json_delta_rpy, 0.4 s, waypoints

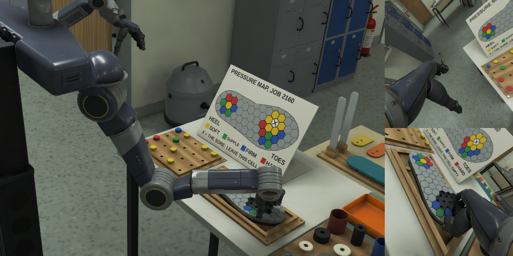R 468 -461 885, 2 4 -100, 85 53 4, 9, tips 18 30 107, 18 62 109, 7 45 63, -10 43 56, -22 42 51. L 473 250 1170, 0 0 -100, -100 0 0, 96, tips 15 12 123, 21 -106 124, 4 -106 125, -13 -107 122, -28 -104 102. Base. Camera -508 -1211 1846, 58 65 -49, 76 -64 6

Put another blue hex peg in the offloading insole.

{"right": {"position": {"x": -3.5, "y": -2.1, "z": 7.5}, "rotation": {"roll": -0.6, "pitch": 0.4, "yaw": 0.0}, "grip": 0.17, "thumb": {"thumb_x": -1.0, "thumb_y": -6.1, "thumb_z": -0.1}, "index": {"index_x": -1.0, "index_y": 6.1, "index_z": -0.1}, "middle": {"middle_x": 0.0, "middle_y": 0.0, "middle_z": -0.1}, "ring": {"ring_x": -0.1, "ring_y": 0.3, "ring_z": -0.2}, "little": {"little_x": 0.4, "little_y": 0.0, "little_z": 0.1}}, "left": {"position": {"x": 0.1, "y": -0.3, "z": 0.1}, "rotation": {"roll": 0.0, "pitch": -0.1, "yaw": 0.0}}, "base": {"forward": 0.0, "left": -0.1, "turn_left": 0.0}}
